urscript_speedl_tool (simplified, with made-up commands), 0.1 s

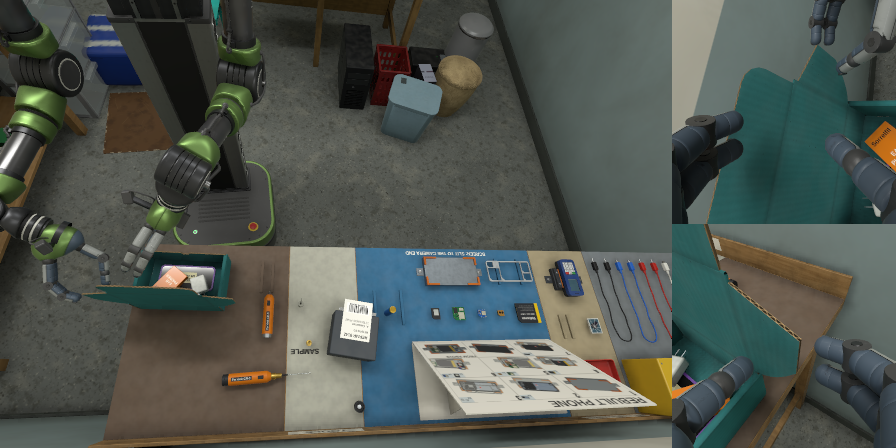R -456 795 170, 49 50 -71, -80 -7 -60, 45, tips 0 -32 146, 12 30 146, -12 30 146. L -320 701 210, -48 52 -71, -11 76 64, 60, tips 0 39 145, 12 -38 147, -12 -38 147. Base. Camera 958, 11 91 41, 99 -12 0

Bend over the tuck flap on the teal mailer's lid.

right: speedl(in_tool([0.000, 0.000, 0.000, 0.00, 0.00, 0.00]), a=5)
right: rq_move(164)
right: set_thumb([0.000, 0.000, 0.000])
right: set_index([0.000, 0.000, 0.000])
right: set_middle([0.000, 0.000, 0.000])
left: speedl(in_tool([-0.130, -0.030, 0.046, 0.20, 0.22, 0.44]), a=5)
left: rq_move(133)
left: set_thumb([0.000, 0.000, 0.000])
left: set_index([0.000, 0.000, 0.000])
left: set_middle([0.000, 0.000, 0.000])
set_base([0.000, 0.000, 0.00])
